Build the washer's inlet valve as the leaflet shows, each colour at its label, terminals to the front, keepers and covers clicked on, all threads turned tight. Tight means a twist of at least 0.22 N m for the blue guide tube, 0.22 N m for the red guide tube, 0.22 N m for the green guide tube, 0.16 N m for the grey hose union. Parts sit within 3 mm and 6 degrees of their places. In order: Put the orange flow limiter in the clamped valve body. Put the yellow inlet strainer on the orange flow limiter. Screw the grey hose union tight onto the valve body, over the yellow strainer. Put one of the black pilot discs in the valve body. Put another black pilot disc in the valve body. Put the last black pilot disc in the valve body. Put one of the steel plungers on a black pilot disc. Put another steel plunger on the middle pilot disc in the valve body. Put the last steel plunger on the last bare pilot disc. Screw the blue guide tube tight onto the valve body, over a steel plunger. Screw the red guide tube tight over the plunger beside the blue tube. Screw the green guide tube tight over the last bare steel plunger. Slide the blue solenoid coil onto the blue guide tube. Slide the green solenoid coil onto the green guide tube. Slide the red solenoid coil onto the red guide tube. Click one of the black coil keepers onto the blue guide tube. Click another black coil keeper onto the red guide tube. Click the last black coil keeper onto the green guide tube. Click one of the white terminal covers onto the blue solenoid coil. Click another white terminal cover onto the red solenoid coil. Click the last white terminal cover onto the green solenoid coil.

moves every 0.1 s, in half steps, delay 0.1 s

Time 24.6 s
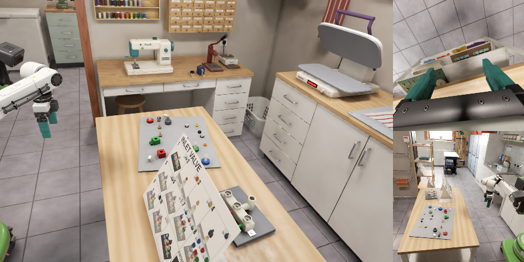C532 R366652477500600500479500598094e340607400

hold
R500496500
R500486500e500488500
R500474500e500474500
R500464500e500462500
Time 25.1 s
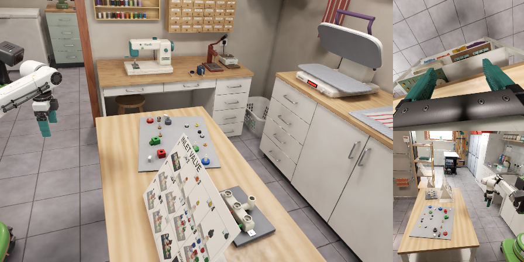C532 R366650477500600500479500598094e340606400

R500454500e500456500
R500444500e498452501
R500452500e498456501
R500460500e500462500
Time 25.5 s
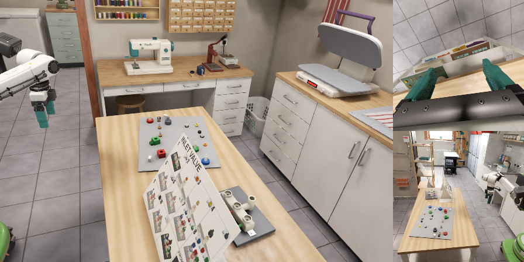C532 R366639477500600500479500598094e340597400

R498464501e502464499
R498462501e500462500
R500462500e500462500
R500460500e500462500
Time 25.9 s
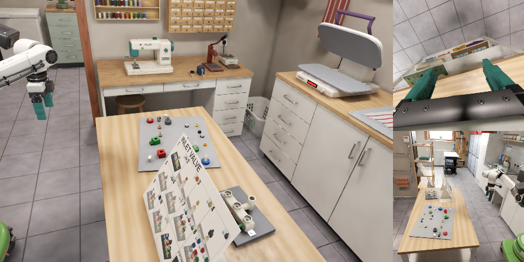C532 R366631477500600500479500598094e340588400

R500462500e500462500
R499462498e500462500
R499462498e500462500
R500460500e500460500
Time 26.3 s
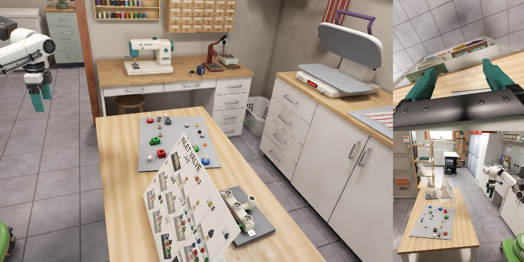C532 R366623477500600500479500598094e340580400

R500462500e500460500
R500460500e500460500
R500460500e500462500
R500466500e502464499
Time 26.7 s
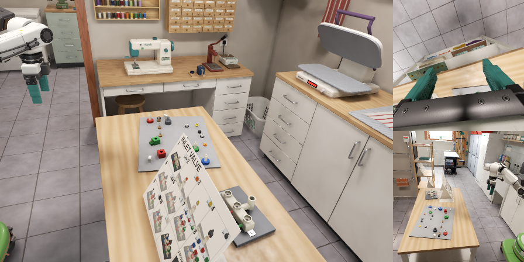C532 R366614477500600500479500598094e340571400

R498480501e502472499
hold
R500498500
hold
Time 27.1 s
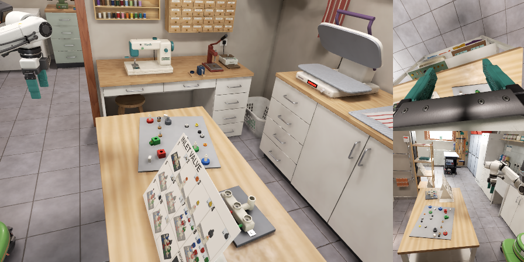C532 R366611477500600500479500598094e340565400

hold
hold
hold
B502499500
B505497501
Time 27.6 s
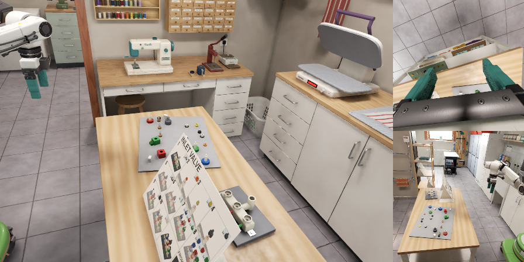C532 R366610477500600500479500598094e340566400

B508495501
B512494501
B515493502
B518491502
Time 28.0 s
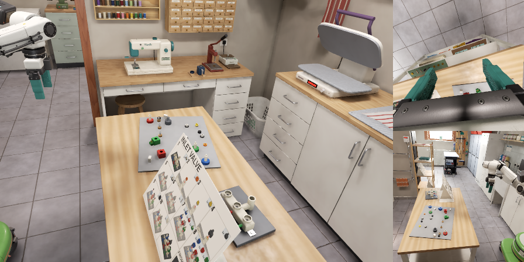C532 R370610476500600500479500598094e345565399

B521488502
B524487503
B526486504
B529485504
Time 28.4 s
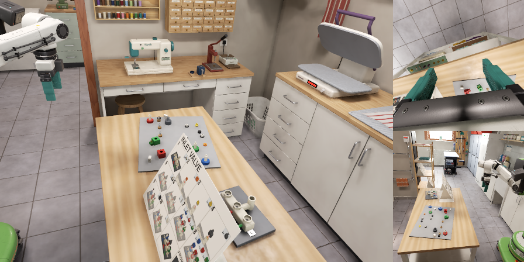C532 R381610475500600500478500597094e355565397

B532483503
B533482504
B535481505
B537480504
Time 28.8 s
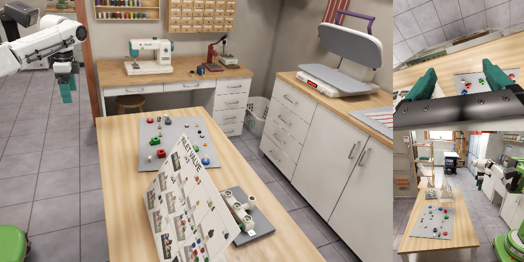C532 R397610472500600500476500597094e371565395

B539480504
B540479505
B540478505
B541478505
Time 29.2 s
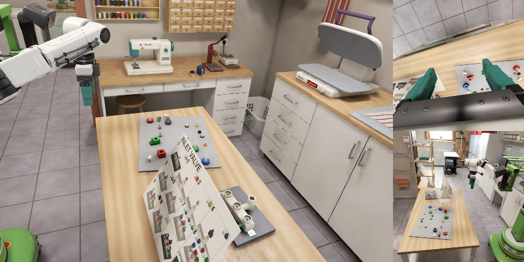C532 R416610470500600500475500597094e391565392

B541479505
B541478505
B541478505
B540479505
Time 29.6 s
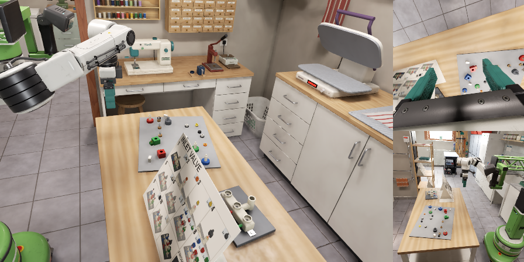C532 R436610467500600500474500596094e412565389

B540479505
B539479504
B537480504
B535481505
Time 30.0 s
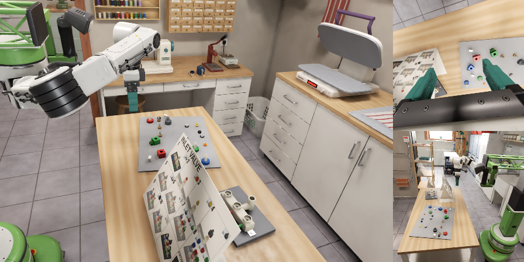C532 R455611465500600500472500596094e432565387

B533482504
B532483503
B530485504
B527486504
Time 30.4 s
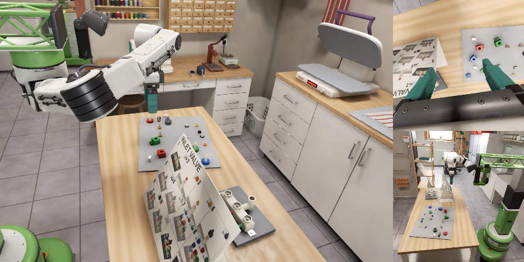C532 R471610464500600500471500596094e449565385

B524487503
B521489502
B518490502
B515492502
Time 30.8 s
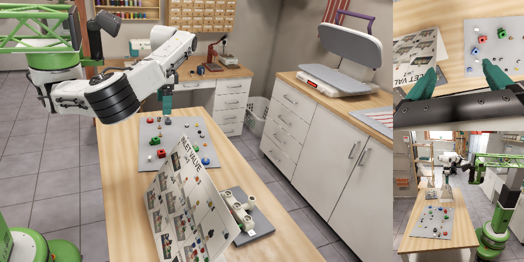C532 R482610463500600500470500595094e462565384

B512494501
B509495501
B505497501
hold
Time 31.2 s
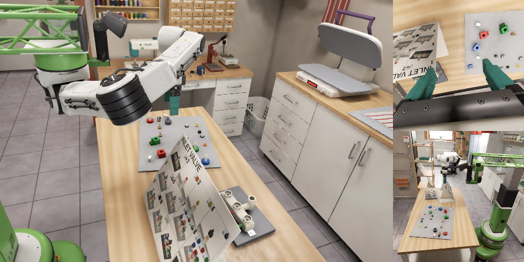C532 R487610463500600500470500595094e468565383

hold
hold
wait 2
R504510507500508500500
R512522516500520500500
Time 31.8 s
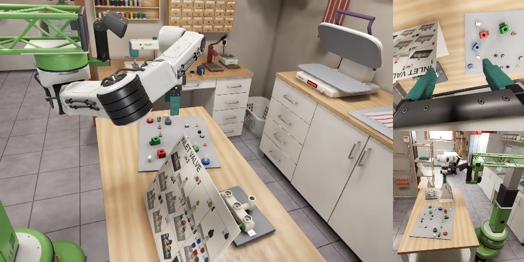C532 R487610463500600500470500595094e469565383

R522542531500536500500
R529558543500550500500
R534570552500560500500
R537576555500564500500
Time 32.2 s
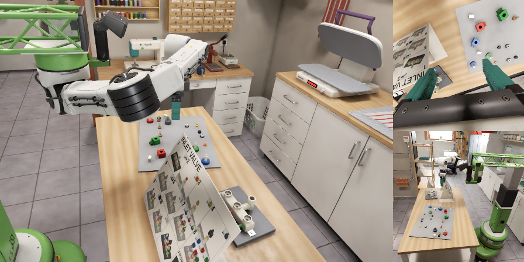C532 R491619469500600500495500600094e474566389

R538578557500566500500
R538578557502566499500
R540576558500566497500
R540576558500568497500
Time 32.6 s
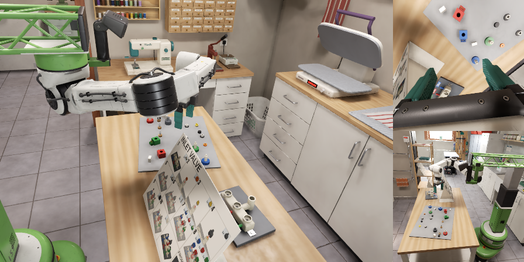C532 R500636481499600500543501591094e484570401

R538578557502568499500
R537576555502566499500
R537574555500562500500
R533566551502556499500
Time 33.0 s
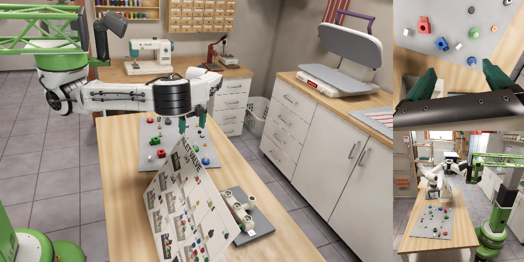C532 R508653493500600499581501559094e493577414

R526548536502542499500
R515530521502526499500
R506514510502512499500
hold
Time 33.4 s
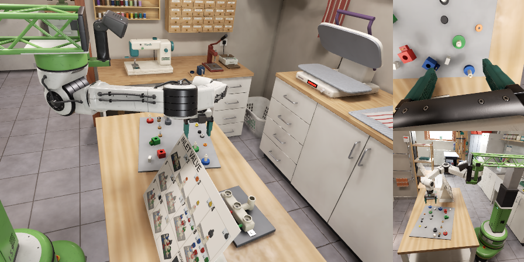C532 R514664502499600500595501530094e497584424

R500498500500500500500
hold
R501498502500502500460
R504500505500508500460
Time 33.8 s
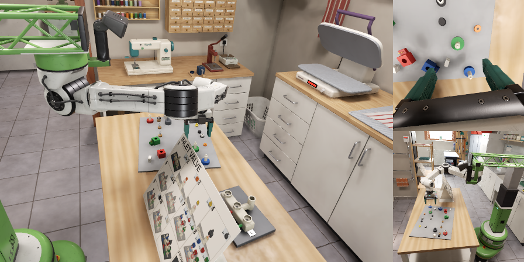C532 R514665502500600500596501528094e497585424

R505502509500518500460
R509506516500536500460
R514508525500554497460
R518508530499564498460
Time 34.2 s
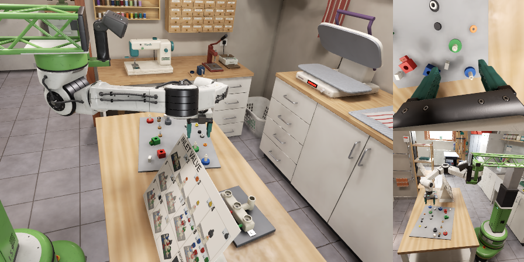C532 R515665504499600500599501513074e498585426

R519508531500568500500
R519510531500570500500
R517512532502570499500
R517512532502570499500
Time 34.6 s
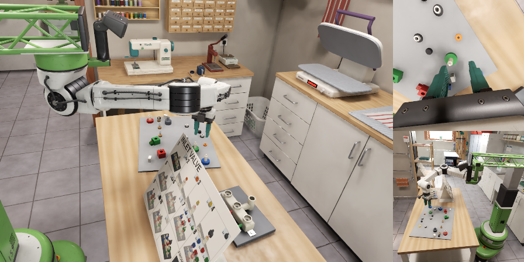C532 R519667511500600500593500464038e499586434

R519516531500570500500
R518520530500566500500
R515522527500558500500
R511520519499542498500
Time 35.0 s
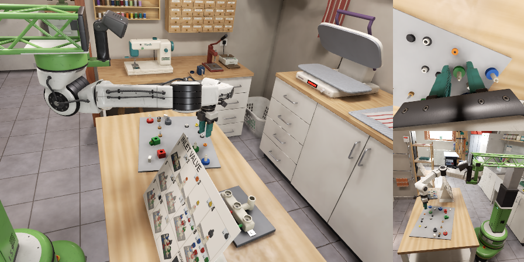C532 R523671518500600500563500422034e500589442

R506520510499524498500
R503512503502510499500
hold
R500498500
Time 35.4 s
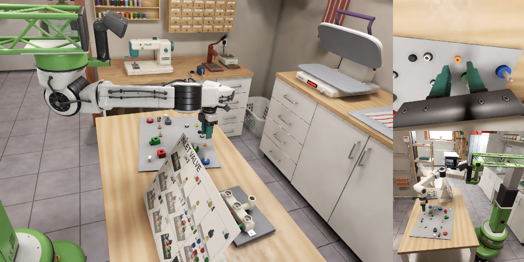C532 R525675520500600500544500410034e500591446

R498498501500500500500
R500502500
R500514500
R498528501
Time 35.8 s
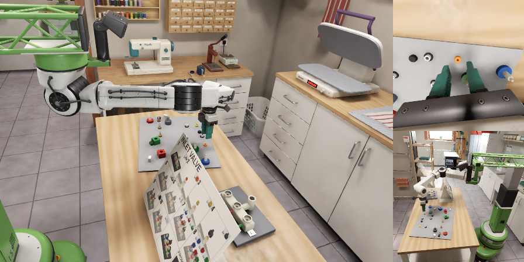C532 R525675521500600500544500410034e500591446

R498542504
R498550501
R497544500
R498530501
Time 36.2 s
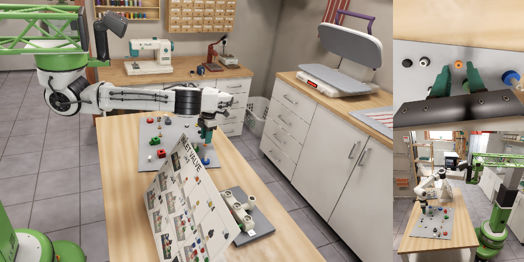C532 R525684521500600500544500410034e500597447

R500516500
hold
hold
R500498500500500500466
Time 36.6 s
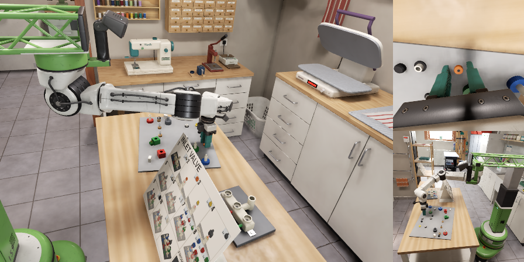C532 R525688521500600500544500410034e500599448

hold
hold
R498500501
hold
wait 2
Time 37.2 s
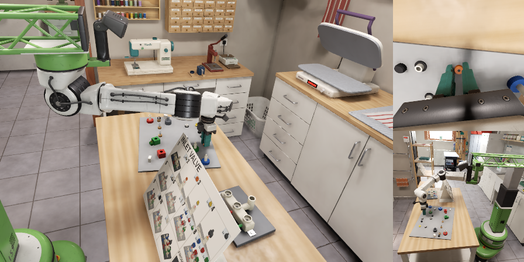C532 R525688521500600500544500410019e500599448

hold
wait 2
R500486500
R500468497
R502440493
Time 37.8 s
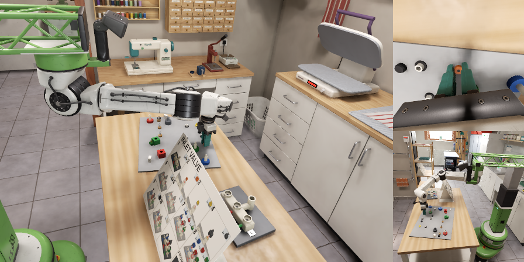C532 R525687521500600500544500410016e500599448

R507420486
R517426459
R528448428
R535470409
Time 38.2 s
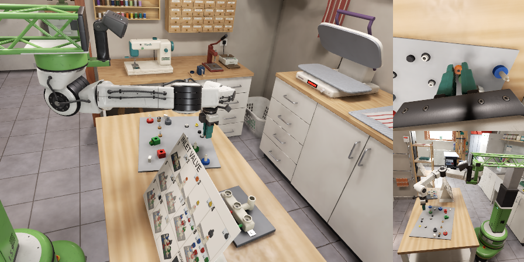C532 R527673517500600500544500410016e500590442

R537486402
R539496401
R540498402
R540498402
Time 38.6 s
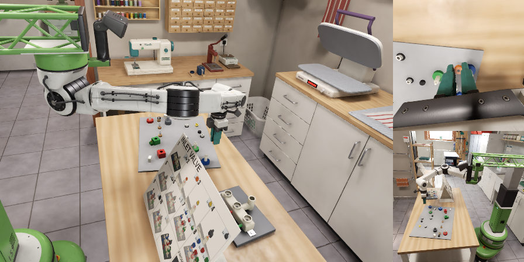C532 R535669496500600500544500410016e498587426

R540498399
R539498401
R539496401
R539496401
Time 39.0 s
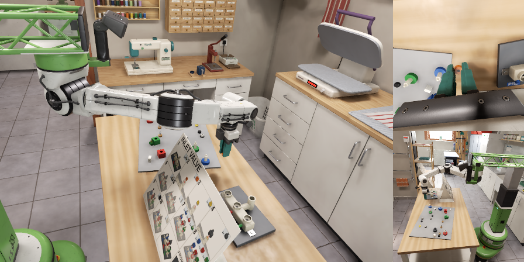C532 R544668475500600500544500410016e494587413

R539498401
R540498402
R540496402
R539496401
